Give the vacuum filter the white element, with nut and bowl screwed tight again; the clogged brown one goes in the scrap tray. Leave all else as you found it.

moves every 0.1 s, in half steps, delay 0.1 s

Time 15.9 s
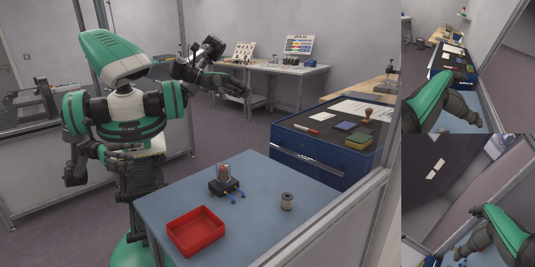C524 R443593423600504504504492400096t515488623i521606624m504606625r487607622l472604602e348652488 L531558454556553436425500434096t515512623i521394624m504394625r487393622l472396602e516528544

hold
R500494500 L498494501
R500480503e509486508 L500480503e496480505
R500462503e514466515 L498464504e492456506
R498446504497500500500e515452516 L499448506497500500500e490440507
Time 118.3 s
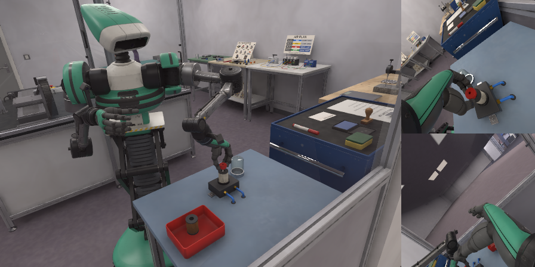C524 R443566436600505504504492400096t515488623i521606624m504606625r487607622l472604602e354625506 L516626449500600500423501436020t515470624i524432625m506437624r490457556l478458551e532557505

L500502500
L500506500
L500510500
L500510500500506500500
L501506502498544501500
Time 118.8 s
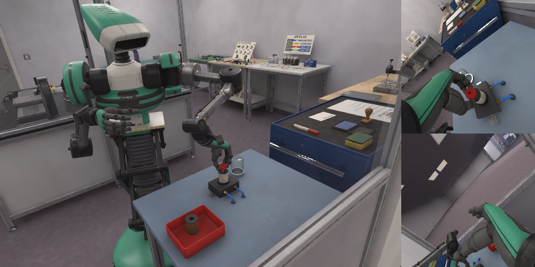C524 R443566436600505504504492400096t515488623i521606624m504606625r487607622l472604602e354625506 L516627449500600500423500436020t515470624i524432625m506437624r490457556l478458551e532558505

L502502503498584501500
L502500503498608501500e530480560
L502500503497614500500
L502500503497614500500t503481494i498513497m501505499
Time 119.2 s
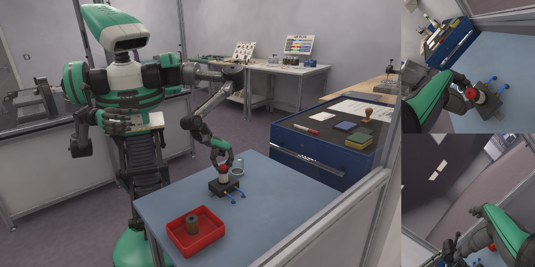C524 R443566436600504504504492400096t515488623i521606624m504606625r487607622l472604602e354625506 L516628450500600500402500478020t515470624i524432625m505437624r490457556l478458551e536556512

L501500502499612498500
L503500500499612498500
L502500499498614501500
L502500499498614501500
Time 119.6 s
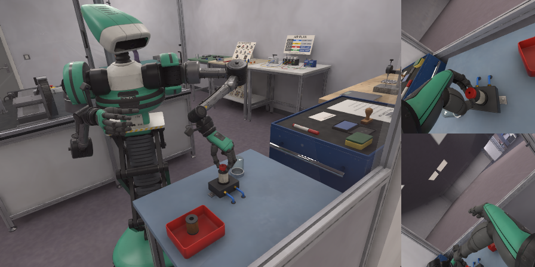C524 R443566436600504504504492400096t515488623i521606624m504606625r487607622l472604602e354625506 L517628450500600501416500554020t516469624i524432626m506437625r490457556l478458551e542555532

L500498500498612501500
L500498500497600502500
L499498498497588502500t502483494i498515496m500507497
L497498500498582501500
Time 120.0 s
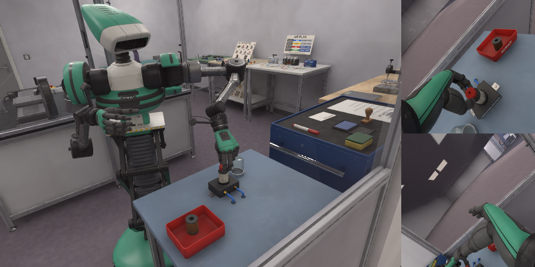C524 R443566436600505504504492400096t515488623i521606624m504606625r487607622l472604602e354625506 L518628450500600501476499597020t516469624i524431626m506436625r490457556l478458551e542556550

L497498500498578501500
L497498500498578501500
L497498500500580503500
L496498498501584502500e505494454
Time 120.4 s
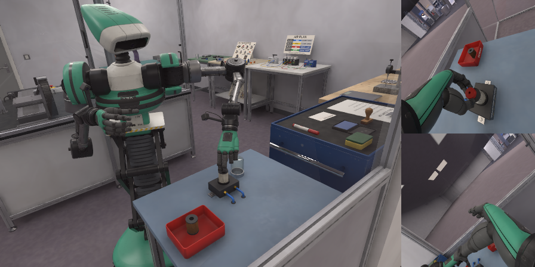C524 R443566436600505504504492400096t515488623i521606624m504606625r487607622l472604602e354625506 L518628449501600500532500595020t515469624i524431626m506436625r490457556l478458551e542556551

L496498498501588502500
L496496498501598502500e501492422
L494496499500606503500
L494494499498612501500
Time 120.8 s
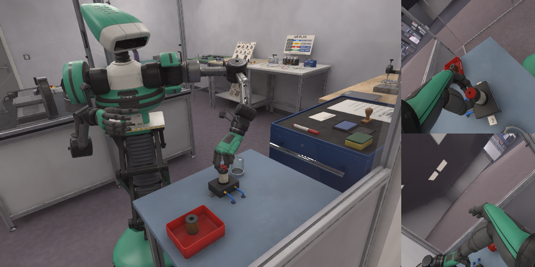C524 R443566436600505504504492400096t515488623i521606624m504606625r487607622l472604602e353624507 L518629449501600500581499559020t515469624i524432626m506436625r490457556l478458551e542555540

L494494499500614500500e479498393
L493494500500614500500
L493494500499612498500
L494494502499612498500e462496411
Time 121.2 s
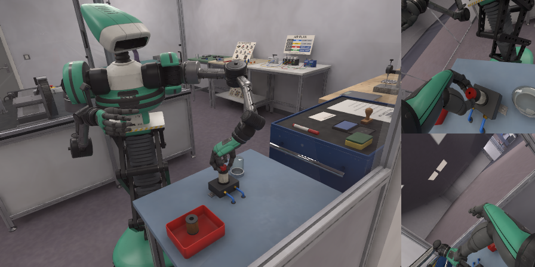C524 R443567436600505504504492400096t515488623i521606624m504606625r487607622l472604602e353624507 L518628448500600500599500484020t515469624i524432626m506437625r490457556l478458551e538555519

L496494501499612498500
L497492502499612498500
L497492502499610498500e471490452
L498492501500578500500e481490472
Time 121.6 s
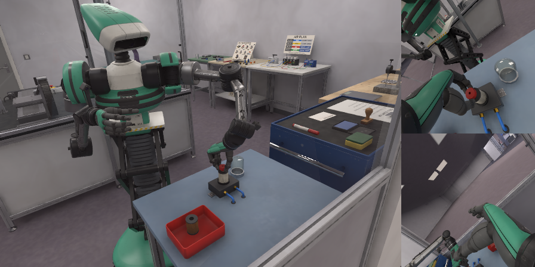C524 R443566436600504504504492400096t515488623i521606624m504606625r487607622l472604602e353624507 L517628448500600500559500419020t515470624i524432626m506437625r490457556l478458551e531555504

L498492501502536499500e490492487
hold
hold
L500496500500506500500t501484495i498511497m500505498
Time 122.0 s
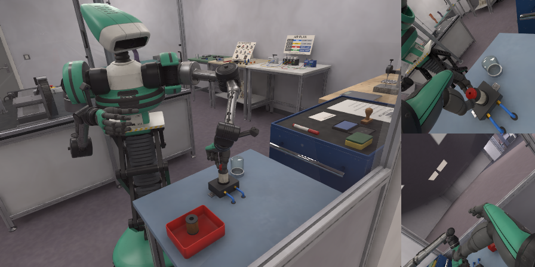C524 R443566436600505504504492400096t515488623i521606624m504606625r487607622l472604602e353624507 L516628448500600501527501404020t516470624i524432626m506437625r490457556l478458551e528553500

L500498500500512500500t500493498i499505499m500502499
L500498500497514500500t500501500i500499500m500499500
L501498502497504500500m500499500
L503498500500462500500t500502500i500499500m500498500
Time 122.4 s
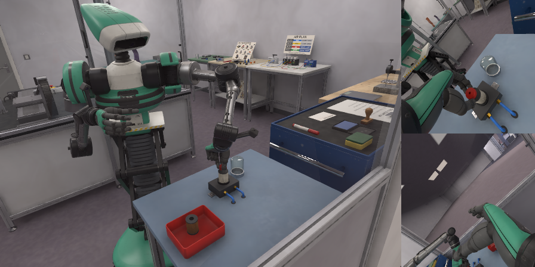C524 R443566436600504504504492400096t515488623i521606624m504606625r487607622l472604602e353624507 L516628448500600500520500402022t516471624i524431626m506436625r490457556l478458551e528553499

L503500500503416500500t500502500i500499500m500498500e517506525
L504500499503388500500t500505500i500496500m500495500
L504500502501382502500t500507500i500495499m500493500r500502503l500501501
L504498502501382502500i500498499r500502506l501502505e540502580
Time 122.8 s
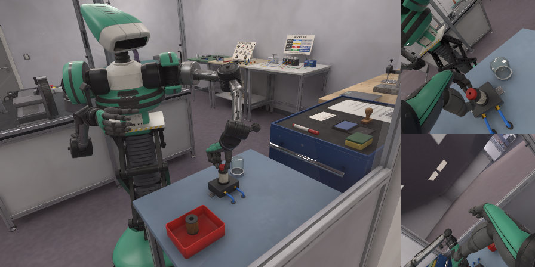C524 R443567436600505504504492400096t515488623i521606624m504606625r487607622l472604602e353625506 L517628448500600500562500421028t515474624i524428626m506433625r490457556l478458551e531554504

L502498503500382500500t500503500l501502504
L501498504500382500500i500501500l501501505
L501498504500382503500i500501500r500500502l500501504
L502498503500382503500r500500502l500501504e523494613
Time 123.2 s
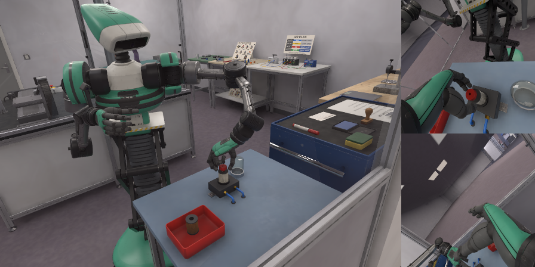C524 R443566436600504504504492400096t515488623i521606624m504606625r487607622l472604602e353625506 L517628448501600501600499491038t515479624i524426625m506427625r490459562l479460556e539555521

L502498503500384503500r500500502l500500502
L500498503498392501500r500500502
L499500506500402500500r500500502
L498500504500410500500
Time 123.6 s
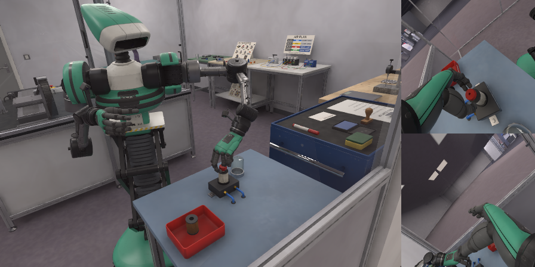C524 R443566436600505504504492400096t515488623i521606624m504606625r487607622l472604602e353625506 L518628449501600501576499565037t515479624i524427625m506427625r490460564l478461559e542555541

L498500501498416501500
L498500501498422501500
L497500502500422500500
L497500502501422502500
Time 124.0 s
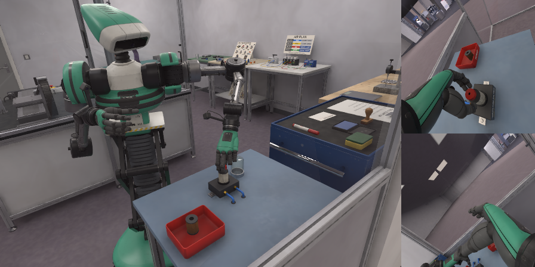C524 R443566436600505504504492400096t515488623i521606624m504606625r487607622l472604602e353625506 L518628449500600501526499596037t515479624i524427625m506427625r490460566l478461559e542555551

L498500501500420500500
L498500501500412500500
L497500500500398500500
L497500500502388499500e503492408
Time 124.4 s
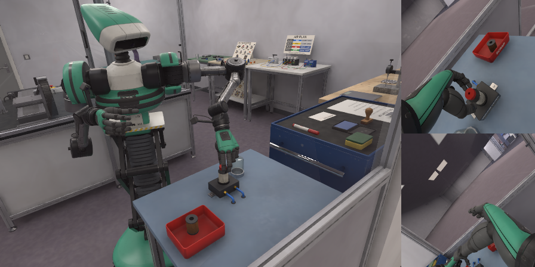C524 R443566436600505504504492400096t515488623i521606624m504606625r487607622l472604602e353625506 L518628450499600501470499595037t515479624i524427625m506427625r490460566l478461559e542555549

L496502501503382500500
L499500498503382498500
L497504502504382499500
L496500501504384499500e469502390
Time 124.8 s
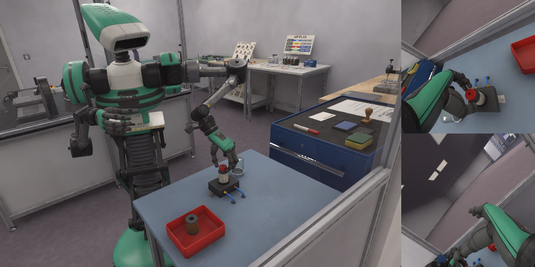C524 R443566436600505504504492400096t515488623i521606624m504606625r487607622l472604602e353624507 L517628450499600499411500545037t515479624i524427625m506427625r490460566l478461559e541554530

L496500501506382501500
L496500501506408501500
L495502504506450501500
hold
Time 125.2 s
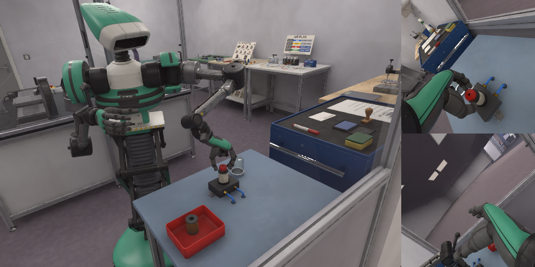C524 R443566436600504504504492400096t515488623i521606624m504606625r487607622l472604602e353624507 L517628449500600499404500471037t515479624i524427625m506427625r490460566l478461559e535556512

hold
L500500500
L500500500500496500500t500495500i500505500m500505500
L499500498500490500500t500490500i500510500
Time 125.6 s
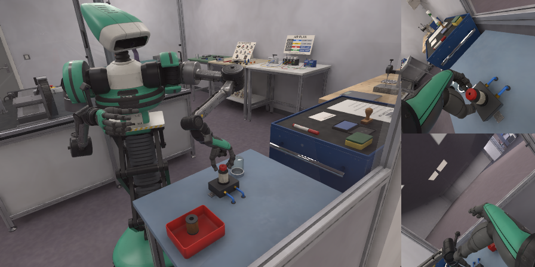C524 R443566436600505504504492400096t515488623i521606624m504606625r487607622l472604602e353624507 L517628450500600500407500464037t515479624i524427625m506427625r490460566l478461559e535556510

L500500500500484500500t500496500i500504500m500505500
L500500500500484500500t500497500m500505500
L498500501500486500500t500497499i499503499m500502499
L498500501500488500500t501488497i499507498m500504498r500500498l501500498e497498492
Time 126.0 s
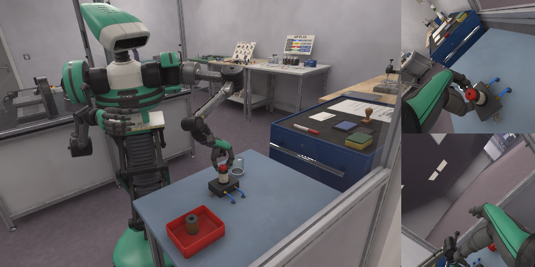C524 R443566436600505504504492400096t515488623i521606624m504606625r487607622l472604602e353624507 L517628450500600500410500456026t515474624i524432625m506434625r490460566l478461559e534557509

L500500500500516500500t502481494i498511497m499507496r500500497
L503500500500564500500t502488497i499509498m500504498l501500497
L504498502500602500500t502488497i499509498m500504499r500500497e529482561
L504498502497616500500t502487497i499510498r500500497l500500498
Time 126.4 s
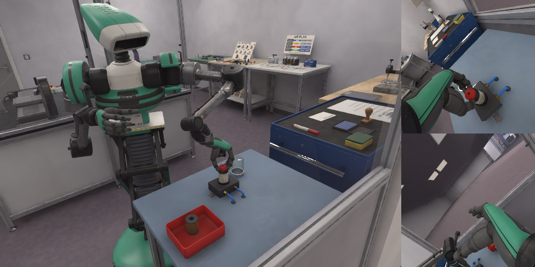C524 R443566436600504504504492400096t515488623i521606624m504606625r487607622l472604602e353624507 L517628450500600500405500469022t515471624i524433625m506436624r490460563l479461557e535556511

L503498500497618500500t502484496m500505499r500500497l500500498
L502498499497618500500t502482495i498511497m500506498r500500497l500499498
L502498499497618500500t502481494i498512497l500499498
L500496500497618500500r500499497l500499498
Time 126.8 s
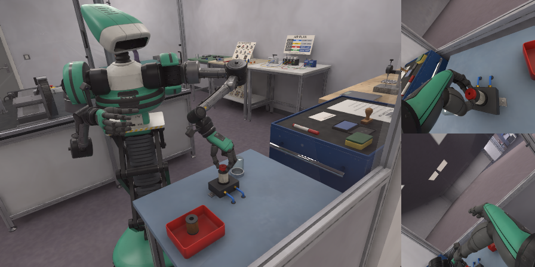C524 R443566436600504504504492400096t515488623i521606624m504606625r487607622l472604602e354625506 L517628450500600501412499548022t515471624i524433625m506436624r490460560l479460554e541555530

L500496500497612500500l500499498
L499496498498602501500
L499496498498594501500t501483494i498514496r499499499l500499499
L498496497498586501500
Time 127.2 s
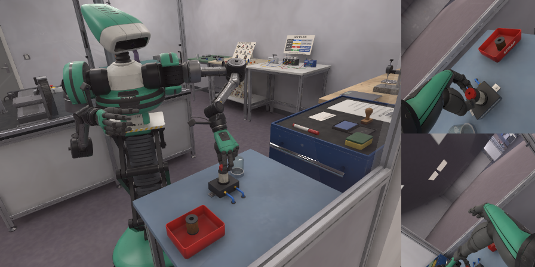C524 R443566436600505504504492400096t515488623i521606624m504606625r487607622l472604602e354625506 L518628450500600501472499596021t515470624i524432626m506436624r491459557l478459552e542556549

L496496498497580502500
L497496500498578501500t502483495m500507497r500499499
L497496500498580501500
L497496500498582501500
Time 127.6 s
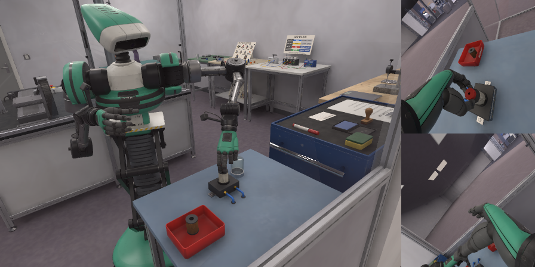C524 R443566436600505504504492400096t515488623i521606624m504606625r487607622l472604602e354625506 L518629449500600501529499596022t514471623i524432626m506436625r490458556l478458551e542556551

L496496498498584501500e506492448
L496496498500596500500
L494496499499610498500
L494496499498618501500
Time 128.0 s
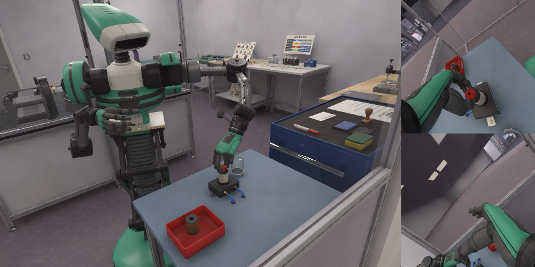C524 R443566436600505504504492400096t515488623i521606624m504606625r487607622l472604602e353624507 L518629449501600501578499563022t515471624i524433626m506436624r490457556l478458551e542554541

L494496499498618501500e480498395
L494498499498618501500
L494498502499618498500
L495498504499618498500e461500406
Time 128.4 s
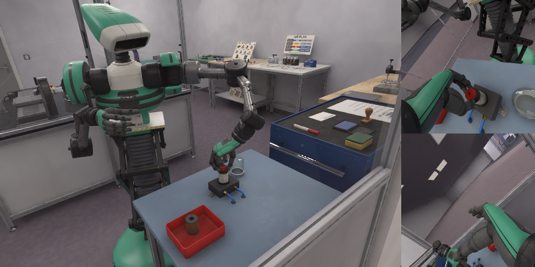C524 R443567436600505504504492400096t515488623i521606624m504606625r487607622l472604602e354625506 L517628448500600500599500486021t515471624i524433626m506437624r490457556l478458551e539555520

L495500504499618498500
L497500502500618497500t503481494i499511497m500504498r500499500e461490432
L498500504500610497500
L500500503500572497500
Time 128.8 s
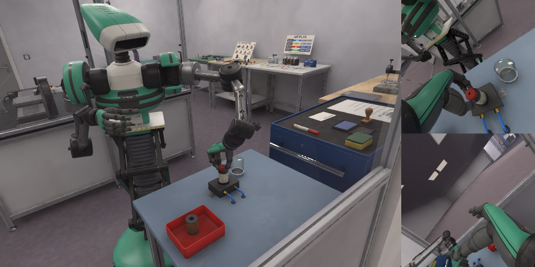C524 R443566436600505504504492400096t515488623i521606624m504606625r487607622l472604602e353625506 L516628448499600500557500418021t515472624i524434625m506438624r490457556l478458551e531554504

L500500503500530497500
hold
Lt500488497i498509498m500501500
L501500502500502500500t500490497i499507498
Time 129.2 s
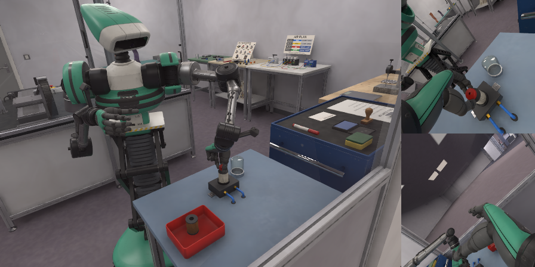C524 R443566436600505504504492400096t515488623i521606624m504606625r487607622l472604602e353625507 L516628448500600500528501404021t516472624i524433626m506438624r490457556l478458551e529554500

L501500502500508500500t500496499i500503499
L501500502499514498500t501500500i501500500m500500499
L501500502499514498500t500501500i500499500m500499500
L501500502500504500500t500501500i500498500m500498500
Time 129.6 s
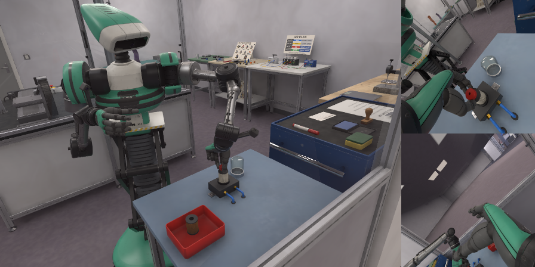C524 R443566436600504504504492400096t515488623i521606624m504606625r487607622l472604602e353625507 L516628449500600501523501403023t516473624i525432626m506437624r490457556l478458551e529554500

L502500499500462500500t500502500i500497500m500497500e505498506
L502500499500416500500t500505500i500495500m500493500r500501501l500501501
L504498499500390500500t499505500r500501502l500500503
L506498501501382502500i499498500m500495501r500502506l501502505e536506561
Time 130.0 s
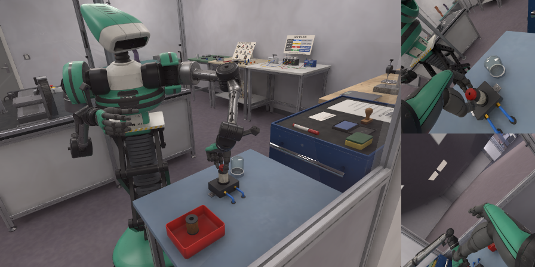C524 R443566436600504504504492400096t515488623i521606624m504606625r487607622l472604602e353625506 L516628448500600500545500411030t516476624i525429626m506433624r490457556l478458551e530554502

L503496500501382502500t499501500r500501504l500501503
L503496500501382502500r500503504l501502504
L502496503501382502500m500499500r500502503
L504496502500382500500r500501503l501501503e531494607
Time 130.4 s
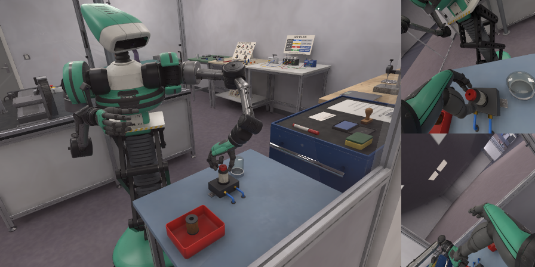C524 R443566436600505504504492400096t515488623i521606624m504606625r487607622l472604602e353624507 L517628449501600501596500471037t515479624i524427626m506428625r490460561l478460556e537555516

L504496502500382500500
L501498502498384501500r500499502
L501498504498392501500
L500498503498402501500
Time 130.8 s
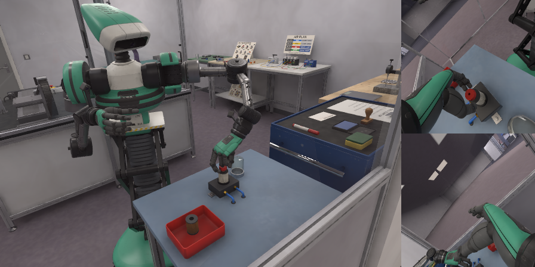C524 R443566436600505504504492400096t515488623i521606624m504606625r487607622l472604602e353624507 L518628449501600501587498550037t515479624i524427626m506427625r490460565l479461559e542554537

L500498503498410501500
L498498501498416501500
L498498501500420500500
L498498501500422500500
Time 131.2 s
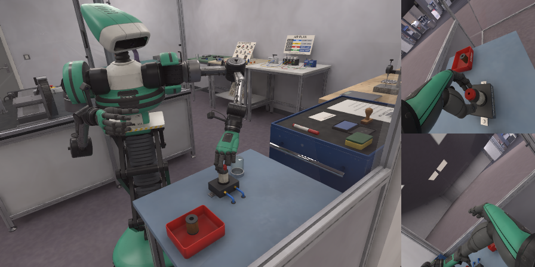C524 R443566436600505504504492400096t515488623i521606624m504606625r487607622l472604602e353624507 L518628450500600501539499592037t515479624i524427626m506427625r490460566l479461559e542555550

L498500501500422500500
L498500501500420500500
L498500501500412500500
L498500501502402499500
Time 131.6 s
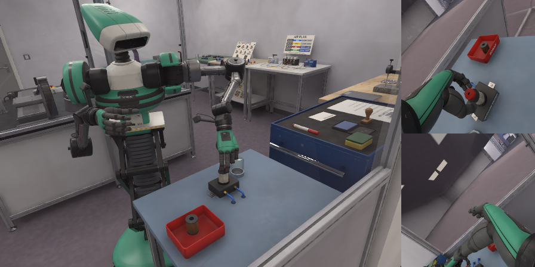C524 R443566436600505504504492400096t515488623i521606624m504606625r487607622l472604602e353624507 L517628450499600501486499599037t515479624i524427626m506427625r490460566l479461559e542555551

L497500500502392499500e504494412
L497500500502386499500
L500500500503382498500
L498502501504382499500
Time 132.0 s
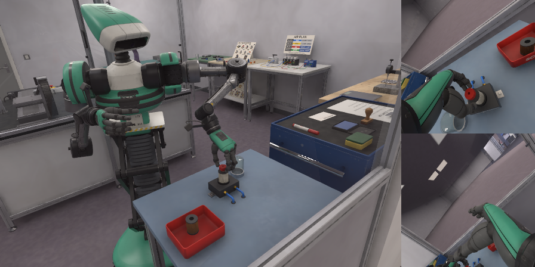C524 R443566436600505504504492400096t515488623i521606624m504606625r487607622l472604602e353625507 L517628450499600499423500564037t515479624i524427626m506427625r490460566l479461559e542554536

L497500500504382499500e470502387
L496500501504384499500
L496500501506404501500
L496500501506446501500e481502459
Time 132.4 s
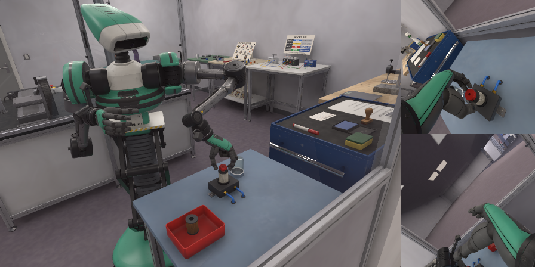C524 R443566436600504504504492400096t515488623i521606624m504606625r487607622l472604602e354624507 L517628450500600498401500488037t515479624i524427626m506427625r490460566l479461559e537555515

hold
hold
hold
L500500503500500500500
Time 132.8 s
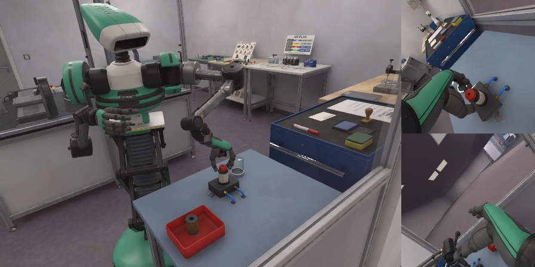C524 R443566436600505504504492400096t515488623i521606624m504606625r487607622l472604602e353624507 L517628450500600500406500465037t515479624i524427626m506427625r490460566l479461559e534555510

Lt500498500i500503499m500502500
L500500500500492500500t500495500i500506499m500507500
L500500500500486500500i500505500m500504500
L499500498500482500500t500496500i500504500m500504500
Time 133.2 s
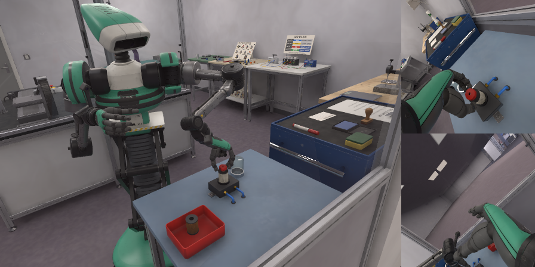C524 R443566436600505504504492400096t515488623i521606624m504606625r487607622l472604602e353624507 L517628450500600500407500463032t515477624i524430625m506430625r490460566l479461559e534555510

L499500498500484500500t500496500i500504500m500504500
L500500500500486500500i500499500
L498500501500494500500t500501500i500501500m500499500
L500500500500534500500t501493498i499504499m500502499r500500499
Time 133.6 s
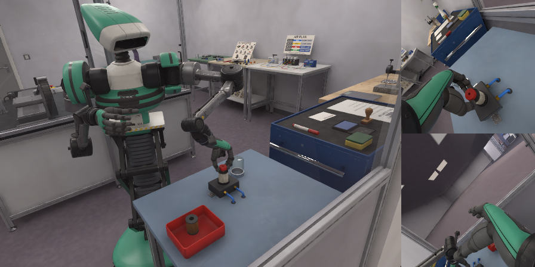C524 R443566436600505504504492400096t515488623i521606624m504606625r487607622l472604602e353624507 L517628450500600500412500453025t515473624i524432625m506435625r490460566l479461559e534556508

L501500502500582500500t502485496i499508498m500506498r500500497l500500498
L502498503498612501500t501483495i499510497m500508497l501500497e532484576
L502498503497618500500t501482494i499511497r500500497
L503496500497618500500t501481494m499507497r500500497l501499497
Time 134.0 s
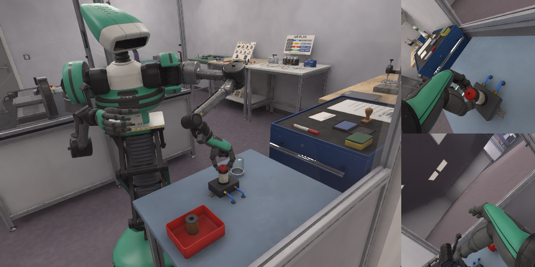C524 R443566436600504504504492400096t515488623i521606624m504606625r487607622l472604602e353624507 L517628450500600501400500496022t516472624i524433625m506436625r490460563l479461557e537555516

L502496499497618500500r500500497
L502496499497618500500r500500497l500500498
L500496500497616500500r500499497l500500498
L500494500496608501500
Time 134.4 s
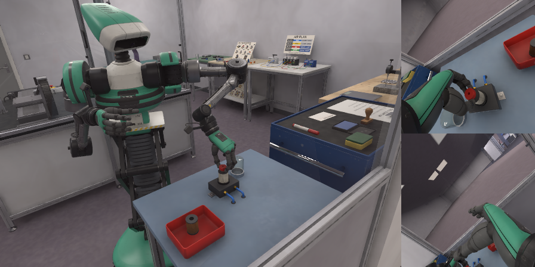C524 R443566436600505504504492400096t515488623i521606624m504606625r487607622l472604602e353624507 L517629450500600501430499571022t515471624i524433625m505436624r491460560l479461554e542555538

L500496500497600502500
L499494498497590502500t501483495i498512497r499499498l500499499
L499494498496582501500
L499494498496578501500
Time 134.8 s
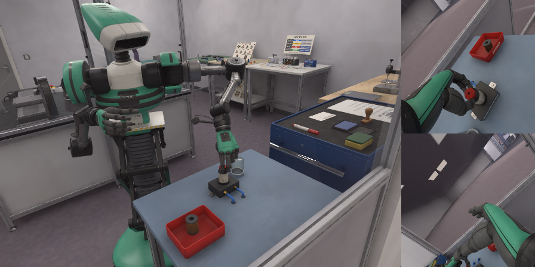C524 R443566436600505504504492400096t515488623i521606624m504606625r487607622l472604602e353624507 L518629450500600502493498600021t515470624i524432625m505435625r490459557l479460552e542555551

L499494498498576501500m501508497r500498499l500499499
L499494498498578501500
L498494497498580501500
L496494498498588501500
